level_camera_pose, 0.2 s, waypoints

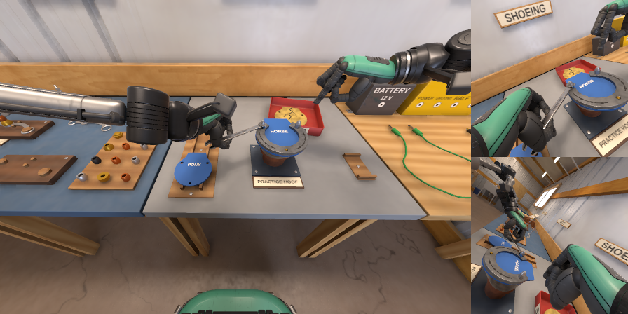R 209 189 373, -52 84 19, -79 -55 27, 0, tips 21 44 80, 17 47 124, 6 44 74, -10 40 67, -22 39 60. L -14 269 309, 39 91 14, -14 20 -97, 0, tips 17 -40 106, 20 -49 107, 7 -45 63, -10 -43 56, -22 -42 51. Base. Head 0 34. Camera 373, 0 73 68, 100 0 0
R552547343448584519421445527000t500500500i500500500m500500500r500500500l500500500 L496567327539591514486520403000t500500500i500500500m500500500r500500500l500500500 B500500500 E500500

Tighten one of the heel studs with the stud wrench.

R552548344448584518421445527000 L495567330540591511479520404000t503481488i504516487 B500499500
